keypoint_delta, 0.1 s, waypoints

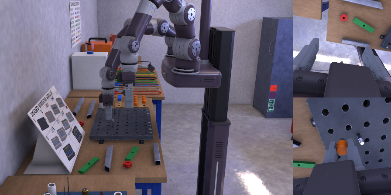R -183 578 1558, 1 100 1, -4 -1 100, 23. L -63 391 1235, 0 100 0, -4 0 100, 94. Base. Camera 692, 0 29 96, 100 -2 0

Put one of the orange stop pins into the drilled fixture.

R490536473497500521499501476 L500500500 B500500500
